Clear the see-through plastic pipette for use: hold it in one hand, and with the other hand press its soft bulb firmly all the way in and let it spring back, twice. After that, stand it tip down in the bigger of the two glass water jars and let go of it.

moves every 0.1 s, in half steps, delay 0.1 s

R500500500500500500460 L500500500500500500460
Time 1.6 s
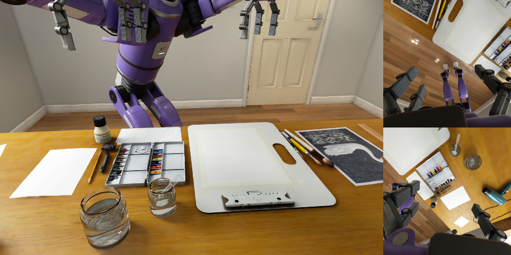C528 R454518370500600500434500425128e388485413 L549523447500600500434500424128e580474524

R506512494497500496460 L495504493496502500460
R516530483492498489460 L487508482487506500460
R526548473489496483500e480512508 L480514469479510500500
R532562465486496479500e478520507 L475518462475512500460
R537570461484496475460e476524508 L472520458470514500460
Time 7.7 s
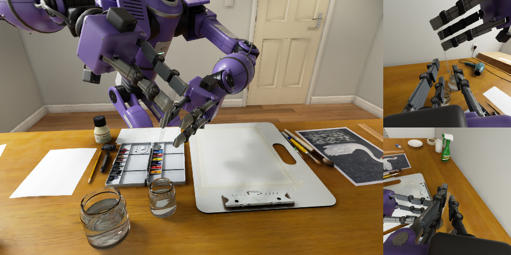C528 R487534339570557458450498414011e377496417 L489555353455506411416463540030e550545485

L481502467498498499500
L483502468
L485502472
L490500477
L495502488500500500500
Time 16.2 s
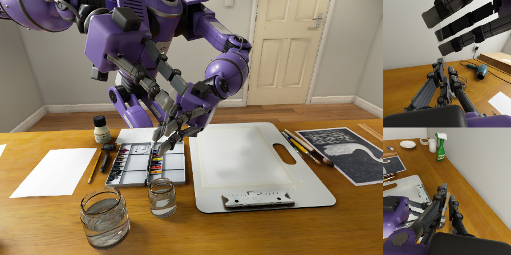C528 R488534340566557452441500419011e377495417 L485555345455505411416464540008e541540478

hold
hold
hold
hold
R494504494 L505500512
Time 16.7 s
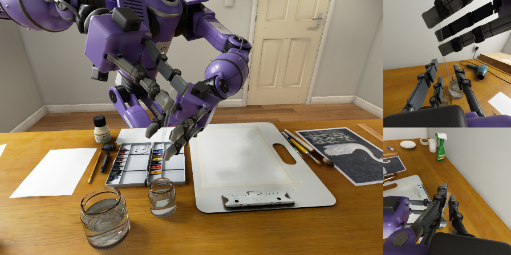C528 R488534340567557452441500419011e377495417 L485555345455505411416464540036e541540478

R482510486500502500500 L516498533
R469516477503504499500 L529494552
R458520469505504498500 L533490562
R445526459508504497500 L532488564
R431534450509504496500 L532486564
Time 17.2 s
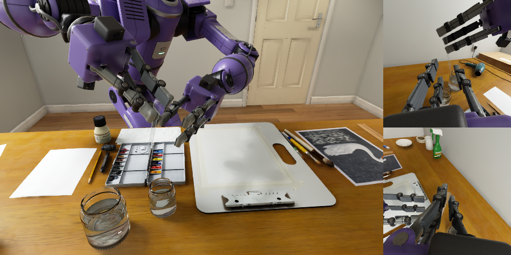C528 R478539333566558452439503421011e375497418 L491554358456506411416464540036e553550490

R427536446509506496500 L531484562
R430536447508506497500 L528482553
R440530455507504499500e501510498 L522484543
R452524463505504498500e505504496 L517486536
R467516476503504499500e502508496 L512490524
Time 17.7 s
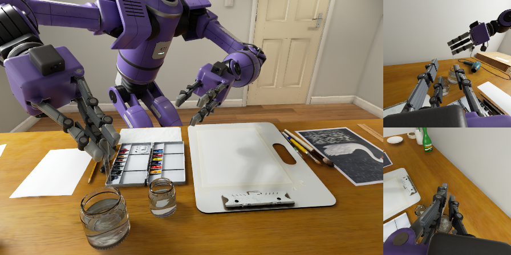C528 R461548320566560454436511424011e374501418 L498549372456506411416464540036e564553502

R486508488e500504500
L499500502
hold
R502498501500500500500
R498510504
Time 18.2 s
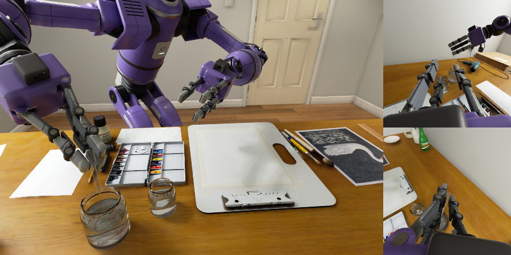C528 R460548318565560454436511424011e375502418 L499549374455505411416464540036e565553504

R496528507
R493546512
R492558516
R492562516502500501500
R492562516e497510501
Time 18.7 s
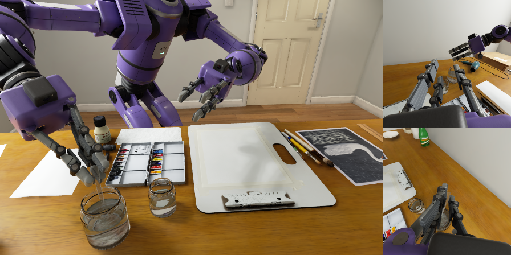C528 R458561321565560454435512425011e373505419 L499549374455505411416464540036e565553504

R493558514
R491550513
R494538511
R496528507
R500518504
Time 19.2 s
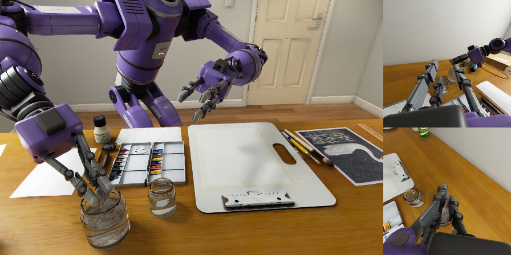C528 R456573325565560454435512425011e372509420 L499549373455505411416464540036e565553503

R499508502
hold
hold
hold
R500500500500500500508
